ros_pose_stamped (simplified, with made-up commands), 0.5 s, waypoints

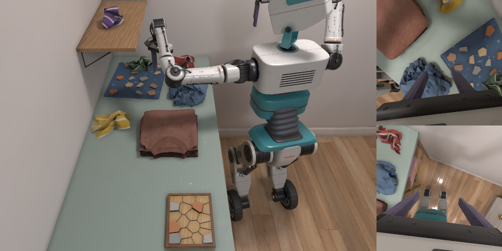R 371 -30 374, 0 0 -100, 0 -100 0, 128. L 330 572 179, 1 -1 -100, 70 71 0, 73. Base. Camera -1098 760 1060, 72 -17 -67, -23 -97 0
right_pose: {position: {x: 0.3709, y: -0.0296, z: 0.3742}, orientation: {x: -1.000, y: 0.000, z: 0.000, w: 0.001}}
right_gripper: {position: 0.1280}
left_pose: {position: {x: 0.3297, y: 0.5724, z: 0.1791}, orientation: {x: 0.380, y: 0.925, z: -0.002, w: 0.004}}
left_gripper: {position: 0.0730}
base: {forward: 0.0000, left: 0.0000, turn_left: 0.000}

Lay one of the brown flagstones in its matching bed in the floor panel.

right_pose: {position: {x: 0.3710, y: -0.0296, z: 0.3741}, orientation: {x: -1.000, y: 0.001, z: 0.000, w: 0.001}}
left_pose: {position: {x: 0.3332, y: 0.5916, z: 0.1594}, orientation: {x: 0.381, y: 0.925, z: -0.004, w: 0.004}}
base: {forward: -0.0001, left: -0.0001, turn_left: 0.000}
